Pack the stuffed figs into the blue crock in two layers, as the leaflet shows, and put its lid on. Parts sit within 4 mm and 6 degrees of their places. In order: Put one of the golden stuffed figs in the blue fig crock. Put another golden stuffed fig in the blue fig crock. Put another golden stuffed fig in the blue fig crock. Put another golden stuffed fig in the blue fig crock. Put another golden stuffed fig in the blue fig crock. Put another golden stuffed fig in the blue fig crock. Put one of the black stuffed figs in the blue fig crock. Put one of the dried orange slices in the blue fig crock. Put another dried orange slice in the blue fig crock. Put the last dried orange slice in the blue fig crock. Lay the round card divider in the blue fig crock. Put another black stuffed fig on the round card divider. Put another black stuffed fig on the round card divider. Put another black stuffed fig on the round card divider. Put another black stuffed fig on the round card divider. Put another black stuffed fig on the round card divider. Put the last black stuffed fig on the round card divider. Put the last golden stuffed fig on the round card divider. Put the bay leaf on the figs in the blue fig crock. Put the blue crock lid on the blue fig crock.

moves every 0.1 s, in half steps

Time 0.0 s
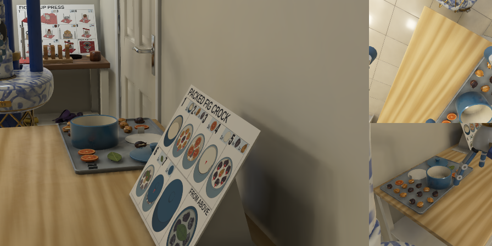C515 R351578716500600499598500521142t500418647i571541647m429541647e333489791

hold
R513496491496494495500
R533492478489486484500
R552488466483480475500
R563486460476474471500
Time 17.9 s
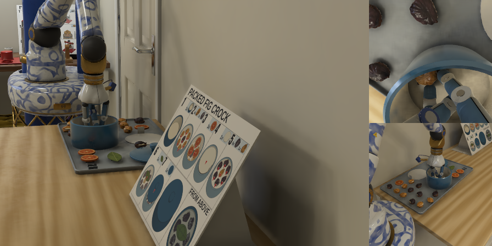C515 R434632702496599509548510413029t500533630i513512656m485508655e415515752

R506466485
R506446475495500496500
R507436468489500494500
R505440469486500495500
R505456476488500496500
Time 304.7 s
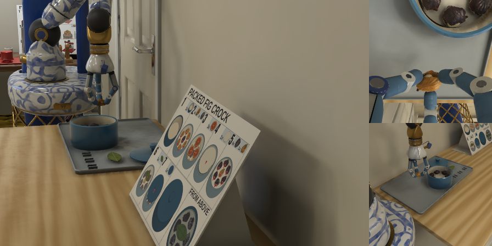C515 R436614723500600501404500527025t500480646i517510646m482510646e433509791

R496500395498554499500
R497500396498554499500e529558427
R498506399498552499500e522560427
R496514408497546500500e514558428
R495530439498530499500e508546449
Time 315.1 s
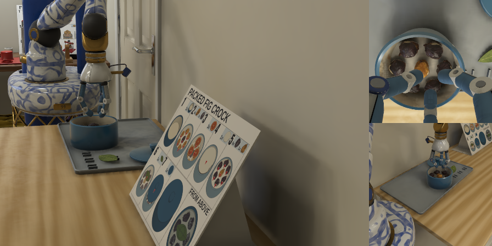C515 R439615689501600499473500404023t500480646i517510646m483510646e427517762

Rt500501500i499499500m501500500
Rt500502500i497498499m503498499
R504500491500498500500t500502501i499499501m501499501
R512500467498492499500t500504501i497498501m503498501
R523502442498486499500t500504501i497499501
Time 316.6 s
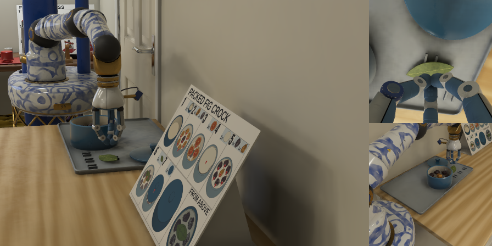C515 R452626655502600496500496400000t500494647i507504647m493504647e421555733

hold
hold
R501518498
R502536497
R501540496502500501500m506497497
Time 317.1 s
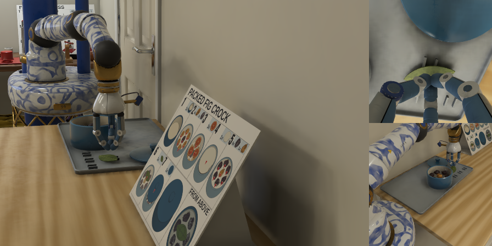C515 R452631655502600496500496400000t500494647i507504647m493504647e421557732

R501534498
R500524500m505497497
R502514501500502500500
R504506501500512500500i494497497
R509504502500522500500t500513492i483490489m516490489
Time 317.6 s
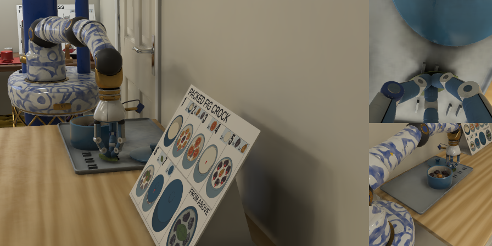C515 R453635655502600496494496400000t500494647i506505647m494505647e420562731

R513504502501528498500t500522485i473484477m527484477
R515504504501528498500t500527481i468480470m532481471
R513504502501528498500
R510502503500526500500i469481471
R506502502500518500500
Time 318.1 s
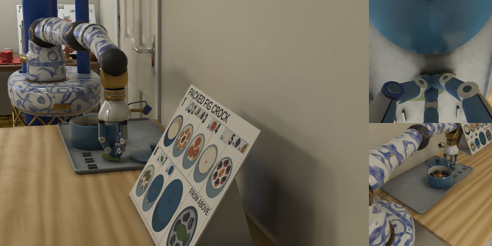C515 R456635656502600496470497405000t500496646i505504646m495504646e420565731

hold
R500492500
R498482499
R500476500
R500478500
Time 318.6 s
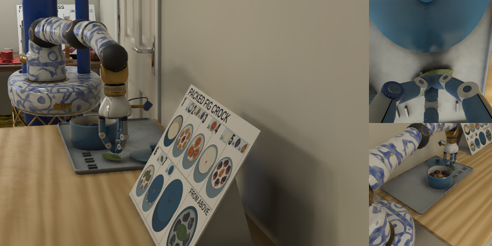C515 R457632656502600497469497405000t500496646i505504646m495504646e420564731

R500486500
hold
hold
hold
R497498500500492500500t500520485i474484476m526484477
R497496500500484500500t500498496i494496492m506496492
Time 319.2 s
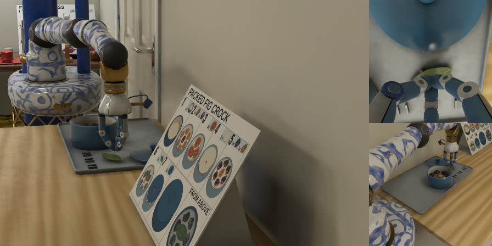C515 R456631656502600497471497404000t500496646i505504646m495504646e420563731

R497496500500482500500t500473500i520511500m480511500
R496496502499482502500t500469501i530517501m470517501
R496496502499480502500t500471502i527516503m473516503
R496496502500480500500
R496496499500482500500t500495500
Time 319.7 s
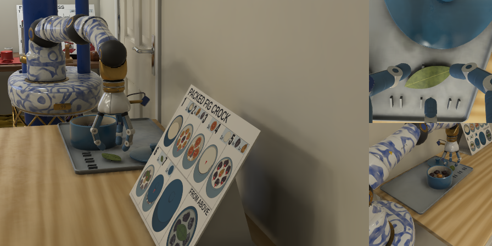C515 R455630656502600496488497401060t500461647i533519647m467519647e421560732

R496496499500482500500
R496496502499480502500
R496498502499480502500t500501500i500499500m501499500
R497496500500482500500
R497496500500482500500
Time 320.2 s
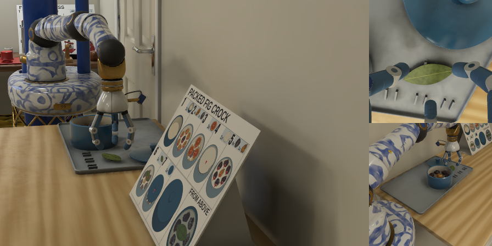C515 R454629656502600496506496400063t500461647i534520647m466520647e421557732

R496496502500482500500
R496496502500482500500
R497498500
hold
hold
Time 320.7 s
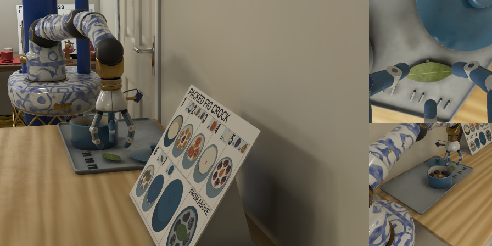C515 R454628656502600496517496402062t500461647i534519647m467519647e421556733

hold
R499516502502492501500t500503500i497499500m503498500
R499530502500488503500t500504499i494497499m505497499
R499538502502490501500t500513497i483491495m516491495
R500532500t500503500i496498499m504498499
